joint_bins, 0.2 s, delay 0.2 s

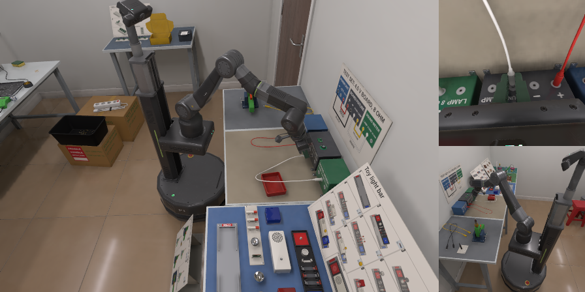R joints 19 49 55 15 56 -39, 719 -244 849, 40 9 -91, -23 97 0, 11. Torso joints 304. Base. Camera 562 -1129 1699, -21 70 -68, 97 23 -6

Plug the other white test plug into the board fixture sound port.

127 130 125 128 129 129 1 128 128 128 128
